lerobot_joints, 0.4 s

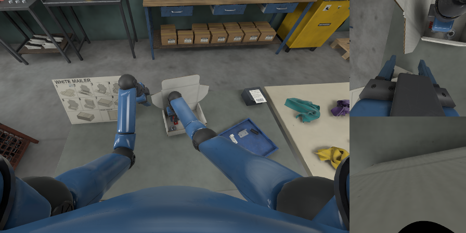R joints -23 37 44 0 -81 10, 594 0 18, 0 0 -100, 23 -97 0, 37. L joints -2 22 99 10 -99 -74, 622 163 197, 35 -18 -92, -93 -21 -31, 63. Torso joints 729. Base. Head 0 58. Camera 99 0 841, 53 0 -85, 0 -100 0
{"right_j1.pos": -22.8, "right_j2.pos": 37.2, "right_j3.pos": 43.9, "right_j4.pos": -0.1, "right_j5.pos": -80.9, "right_j6.pos": 9.7, "right_grip.pos": 40, "left_j1.pos": -1.5, "left_j2.pos": 22.2, "left_j3.pos": 98.6, "left_j4.pos": 10.1, "left_j5.pos": -99.5, "left_j6.pos": -74.4, "left_grip.pos": 67, "t1.pos": 729.3, "forward.pos": 0.0, "left.pos": 0.0, "turn_left.pos": 0.0, "pan.pos": 0.0, "tilt.pos": 58.1}

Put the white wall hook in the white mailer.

{"right_j1.pos": -22.6, "right_j2.pos": 34.5, "right_j3.pos": 61.1, "right_j4.pos": -0.1, "right_j5.pos": -95.4, "right_j6.pos": 9.5, "right_grip.pos": 40, "left_j1.pos": -1.5, "left_j2.pos": 22.2, "left_j3.pos": 98.6, "left_j4.pos": 10.1, "left_j5.pos": -99.5, "left_j6.pos": -74.4, "left_grip.pos": 66, "t1.pos": 729.3, "forward.pos": 0.0, "left.pos": -0.1, "turn_left.pos": 0.0, "pan.pos": 0.1, "tilt.pos": 58.1}
